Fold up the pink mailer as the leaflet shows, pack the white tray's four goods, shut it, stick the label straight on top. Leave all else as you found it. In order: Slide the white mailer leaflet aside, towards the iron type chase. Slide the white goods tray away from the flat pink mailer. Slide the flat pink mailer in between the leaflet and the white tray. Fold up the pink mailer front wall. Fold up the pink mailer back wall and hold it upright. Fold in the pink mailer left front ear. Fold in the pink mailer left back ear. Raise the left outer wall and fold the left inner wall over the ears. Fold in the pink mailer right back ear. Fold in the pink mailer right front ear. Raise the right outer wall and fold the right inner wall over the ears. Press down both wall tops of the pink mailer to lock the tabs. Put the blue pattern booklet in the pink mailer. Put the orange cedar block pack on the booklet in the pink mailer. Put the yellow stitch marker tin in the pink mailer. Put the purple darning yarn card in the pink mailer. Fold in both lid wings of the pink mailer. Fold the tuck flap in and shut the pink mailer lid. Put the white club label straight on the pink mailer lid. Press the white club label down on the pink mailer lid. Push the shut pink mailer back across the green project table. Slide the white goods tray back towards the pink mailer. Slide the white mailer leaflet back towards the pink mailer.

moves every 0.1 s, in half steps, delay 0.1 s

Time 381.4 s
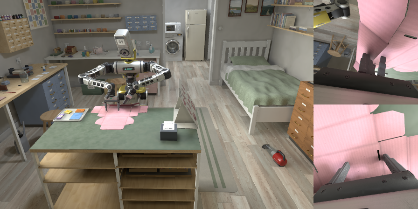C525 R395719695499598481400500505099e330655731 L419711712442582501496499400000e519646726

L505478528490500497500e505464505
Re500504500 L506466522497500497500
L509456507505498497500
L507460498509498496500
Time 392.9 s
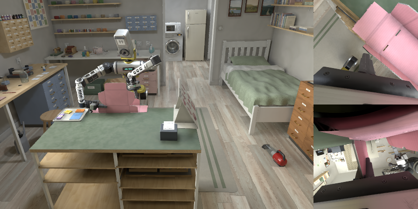C525 R387705685599515495505501600002e314672753 L450707729520592465407506464000e495617725

R496514491516500502500 L508528494494534490500
R497512495509500505500 L508528492494534490500
L508528492495532488500
L505520495496524491500
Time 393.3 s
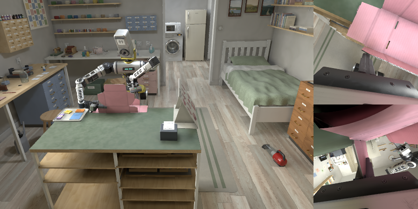C525 R387705684599515497505493600002e315672751 L452713727517588456402513488000e491620723

L503514497497516495500
L501508498499510498500
hold
hold
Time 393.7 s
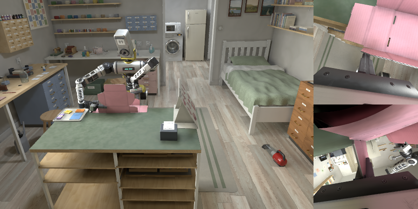C525 R387705684599515496505493600002e315672751 L452715727515587454401515497000e490620723

L501500498
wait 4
L500500500
hold
hold
hold
L499512487498500501500
L497520474499502504500
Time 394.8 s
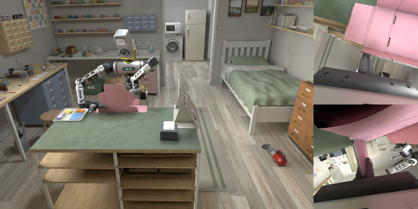C525 R387705684599515496505493600002e315672751 L452716726515587453401515496000e490621723

L500512463509506511500
L502496457522508518500
L497486458525508521500e602490530
L488486459525510523500e594508528
